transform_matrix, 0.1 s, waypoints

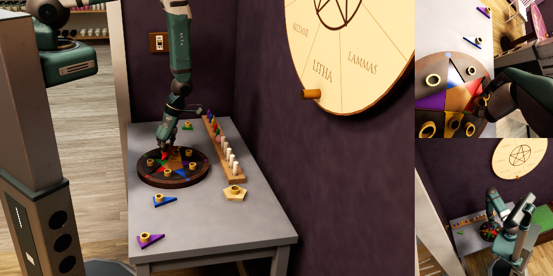R 341 -162 100, 31 28 -91, -94 -4 -33, 13, tips 15 26 124, 15 63 126, 7 45 63. Base. Camera -519 -1061 782, 68 57 -46, 64 -77 1
matrix: 0.131 -0.943 0.306 0.341 -0.958 -0.041 0.283 -0.162 -0.254 -0.330 -0.909 0.100; gripper: 0.013; thumb: 0.015 0.026 0.124; index: 0.015 0.063 0.126; middle: 0.007 0.045 0.063
base: 0.000 0.000 0.000

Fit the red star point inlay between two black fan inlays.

matrix: -0.142 -0.965 0.222 0.324 -0.965 0.184 0.185 -0.166 -0.219 -0.188 -0.957 0.094; gripper: 0.000; thumb: 0.016 0.034 0.122; index: 0.016 0.055 0.123
